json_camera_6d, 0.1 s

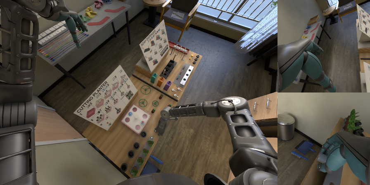R 202 329 811, 15 47 87, -45 81 -36, 29, tips 15 25 124, 24 69 125, 6 68 125, -10 40 66. L -271 -264 439, 0 41 91, -1 91 -41, 96, tips 15 12 123, 21 -106 124, 4 -106 125, -13 -107 122. Base. Head -10 66. Camera 893, 0 -41 -91
{"right": {"position": [0.202, 0.329, 0.811], "rotation": [0.877, 0.339, -0.340, -0.455, 0.814, -0.360], "gripper": 0.029, "thumb": [0.015, 0.025, 0.124], "index": [0.024, 0.069, 0.125], "middle": [0.006, 0.068, 0.125], "ring": [-0.010, 0.040, 0.066]}, "left": {"position": [-0.271, -0.264, 0.439], "rotation": [1.000, 0.007, -0.005, -0.008, 0.911, -0.412], "gripper": 0.096, "thumb": [0.015, 0.012, 0.123], "index": [0.021, -0.106, 0.124], "middle": [0.004, -0.106, 0.125], "ring": [-0.013, -0.107, 0.122]}, "base": [0.000, 0.000, 0.000], "head": [-0.171, 1.151]}

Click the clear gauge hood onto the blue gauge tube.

{"right": {"position": [0.202, 0.329, 0.811], "rotation": [0.877, 0.339, -0.340, -0.455, 0.814, -0.360], "gripper": 0.022, "thumb": [0.015, 0.027, 0.124], "index": [0.024, 0.065, 0.125], "middle": [0.006, 0.063, 0.125], "ring": [-0.010, 0.040, 0.065]}, "left": {"position": [-0.271, -0.264, 0.439], "rotation": [1.000, 0.007, -0.005, -0.008, 0.911, -0.412], "gripper": 0.096, "thumb": [0.015, 0.012, 0.123], "index": [0.021, -0.106, 0.124], "middle": [0.004, -0.106, 0.125], "ring": [-0.013, -0.107, 0.122]}, "base": [0.000, 0.000, 0.000], "head": [-0.168, 1.150]}
